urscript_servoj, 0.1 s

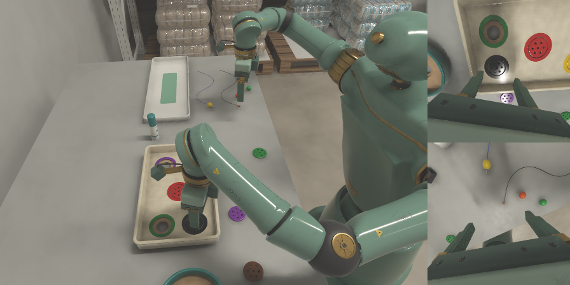R joints 133 69 -92 120 -119 128 -153, 466 -316 96, 0 0 -100, -34 -94 0, 110. L joints 108 17 -66 68 129 -138 79, 665 122 64, 5 -1 -100, -36 -93 -1, 65. Torso joints 126. Camera 673 516 656, -9 -72 -69, -99 14 -2
servoj([2.3234, 1.1986, -1.6037, 2.0908, -2.0744, 2.2403, -2.6753]) # right
rq_move(0) # right
servoj([1.8773, 0.2981, -1.1495, 1.1894, 2.2482, -2.4161, 1.3851]) # left
rq_move(105) # left
set_torso([0.126])

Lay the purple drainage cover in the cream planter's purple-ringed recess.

servoj([1.8961, 0.4126, -1.1836, 1.4828, 2.2380, -2.3288, 1.6012]) # left
rq_move(106) # left
